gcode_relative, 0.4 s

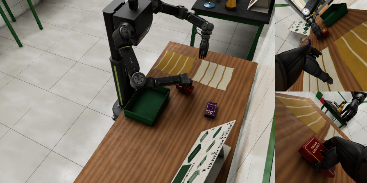R 493 -118 845, 0 0 -100, 4 100 0, 54, tips 14 8 105, 17 76 107, 2 74 105, -11 73 102, -23 74 92. L 508 184 929, 0 0 -100, -18 98 0, 77, tips 13 6 105, 18 -84 106, 4 -84 106, -11 -85 102, -23 -84 88. Base. Camera 770 -1213 2075, -35 56 -75, 89 46 -7

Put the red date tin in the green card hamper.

T1 G91 G1 X0.0 Y0.3 Z18.1 A0.0 B0.0 C0.0 S39.3
T1 M100 (thumb) -1.0 -0.6 0.0
T1 M100 (index) 0.1 1.0 -0.1
T1 M100 (ring) 0.3 -1.0 0.1
T1 M100 (little) 0.1 1.5 0.0
T2 G91 G1 X0.0 Y0.0 Z0.0 A0.0 B0.0 C0.0 S77.7
